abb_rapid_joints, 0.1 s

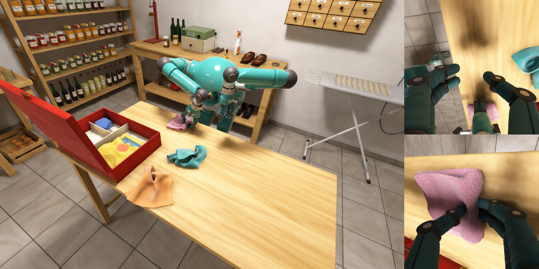R joints 142 23 -98 85 110 -94 -9, 455 30 24, 3 -39 -92, -7 92 -39, 16, tips 0 -17 147, 12 16 147, -12 18 147. L joints 153 90 -101 114 -62 93 44, 443 262 153, -1 -1 -100, 99 -17 -1, 37, tips 0 27 146, 12 -27 146, -12 -26 147. Torso joints 331. Base. Camera 1244 566 714, -68 -37 -63, -51 86 5
T_ROB_R: MoveAbsJ [141.6,23.3,-98.1,84.8,109.9,-94.4,-9.1], vmax, fine, tool0;
T_ROB_R: g_MoveTo 16.3;
T_ROB_R: Set_thumb [0.0,-16.6,146.7];
T_ROB_R: Set_index [11.5,16.0,147.2];
T_ROB_R: Set_middle [-11.5,17.5,147.1];
T_ROB_L: MoveAbsJ [153.0,89.7,-100.6,113.8,-62.2,93.4,43.6], vmax, fine, tool0;
T_ROB_L: g_MoveTo 36.6;
T_ROB_L: Set_thumb [0.0,27.3,145.8];
T_ROB_L: Set_index [11.5,-26.5,146.4];
T_ROB_L: Set_middle [-11.5,-26.1,146.6];
Set_torso [330.9];
Set_base [0.0,0.0,0.0];

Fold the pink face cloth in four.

T_ROB_R: MoveAbsJ [141.9,20.9,-99.3,82.6,110.0,-97.2,-9.4], vmax, fine, tool0;
T_ROB_R: g_MoveTo 0.0;
T_ROB_R: Set_thumb [0.0,-14.5,145.6];
T_ROB_R: Set_index [11.5,9.9,146.4];
T_ROB_R: Set_middle [-11.5,11.5,147.1];
T_ROB_L: g_MoveTo 36.8;
T_ROB_L: Set_thumb [0.0,27.4,145.9];
T_ROB_L: Set_index [11.5,-26.3,146.5];
T_ROB_L: Set_middle [-11.5,-26.6,145.8];
Set_base [-0.1,0.1,0.0];
